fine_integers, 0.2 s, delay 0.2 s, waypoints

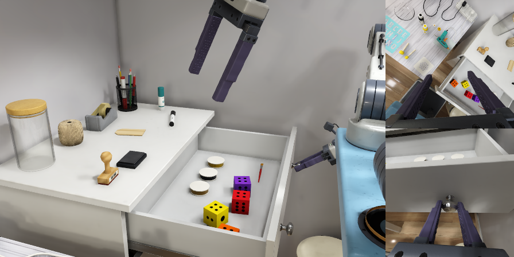R 454 -420 52, 82 10 -56, 0 -98 -18, 34. L 601 194 489, 39 1 -92, 67 -69 27, 80. Camera 443 724 622, 31 -88 -37, -95 -33 0
45406,-42035,5243,-26429,1207,-13805,3370,60140,19449,48899,27087,11534,5578,8000

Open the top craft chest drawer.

45409,-42042,5228,-26535,1245,-13753,6270,60131,19453,48919,27086,11534,5578,8000
